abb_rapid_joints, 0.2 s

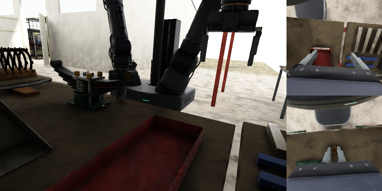R joints -49 38 -11 120 -14 37 52, 310 3 24, -1 0 -100, -1 100 0, 18. L joints 11 4 -10 88 -18 81 -19, 376 423 234, 0 0 -100, 0 100 0, 110. Torso joints 443. Base. Camera 914 484 258, -82 -49 -28, -53 85 5
T_ROB_R: MoveAbsJ [-48.7,37.9,-10.6,119.8,-14.5,36.7,51.5], vmax, fine, tool0;
T_ROB_R: g_MoveTo 18.4;
T_ROB_L: MoveAbsJ [11.1,4.2,-10.1,88.4,-18.2,80.5,-19.2], vmax, fine, tool0;
T_ROB_L: g_MoveTo 110.0;
Set_torso [443.2];
Set_base [0.0,0.0,0.0];

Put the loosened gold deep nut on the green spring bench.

T_ROB_R: MoveAbsJ [-48.8,38.0,-10.7,119.8,-14.5,36.6,51.6], vmax, fine, tool0;
T_ROB_R: g_MoveTo 32.3;
